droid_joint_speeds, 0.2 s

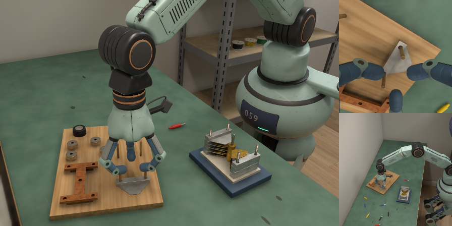R joints -3 41 70 2 59 -57, 599 47 62, 2 4 -100, 52 85 4, 32, tips 0 -25 133, 21 12 133, -21 13 132. Torso joints 223. Base. Camera 890 457 497, -59 -62 -52, -74 67 3

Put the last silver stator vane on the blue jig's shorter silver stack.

[0.00, 0.01, -0.02, 0.00, 0.01, 0.00, 0.77, 0.000, 0.000, 0.000, 0.000, 0.000, 0.000, 0.000, 0.000, 0.000, 0.000, 0.000, 0.000, 0.00]
